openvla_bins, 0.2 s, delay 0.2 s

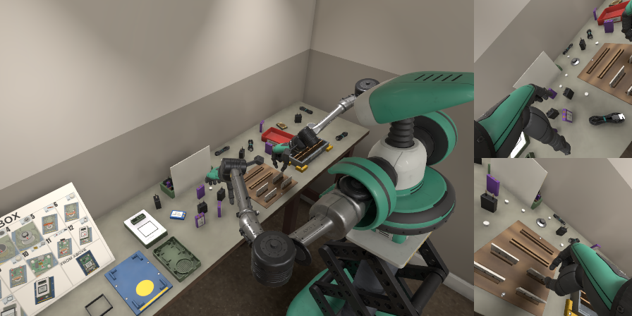R 178 38 1378, 1 79 62, -72 -42 55, 7, tips 15 31 125, 15 62 126, 6 43 74, -10 41 66, -21 39 60. L -45 117 1176, 0 79 62, 46 55 -70, 96, tips 15 12 123, 21 -106 124, 4 -106 125, -13 -107 122, -28 -104 102. Base. Camera 964, 0 -78 -62

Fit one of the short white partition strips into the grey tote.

128 128 128 128 128 128 0 128 127 129 128 128 129 129 127 128 128 129 128 128 128 129 128 128 128 128 128 128 255 128 128 128 128 128 128 128 128 128 128 128 128 128 128 128 128 128 128
